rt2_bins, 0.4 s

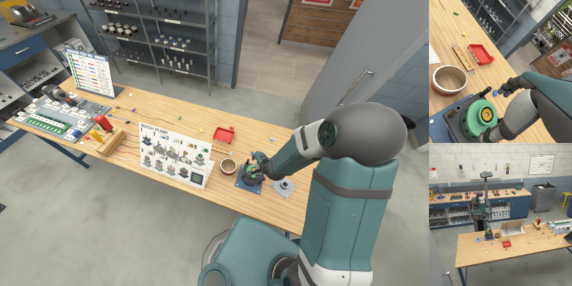R 413 247 168, 0 0 -100, 84 55 0, 80, tips 15 -1 124, 24 92 125, 6 97 125. Base. Head 35 56. Camera -2 214 915, 46 32 -83, 57 -82 0

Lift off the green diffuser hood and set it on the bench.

0 128 128 117 128 128 128 86 128 134 128 128 121 128 128 123 128 128 128 128 128 128
